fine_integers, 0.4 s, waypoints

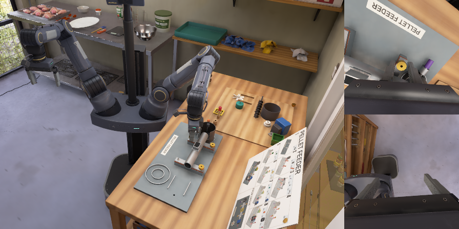R 298 -341 249, 0 0 -100, 0 -100 0, 110. L 386 376 62, -1 0 -100, -100 -2 1, 32. Base. Camera 1293 298 910, -78 -2 -62, -7 100 5
29799,-34088,24885,31408,1,-27,11000,38583,37558,6228,22412,-21976,-105,3154,0,0,0

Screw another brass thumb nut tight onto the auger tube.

29743,-34049,24907,31413,8,-14,11000,38691,37557,6199,29908,-9390,-82,3154,-6,-4,3
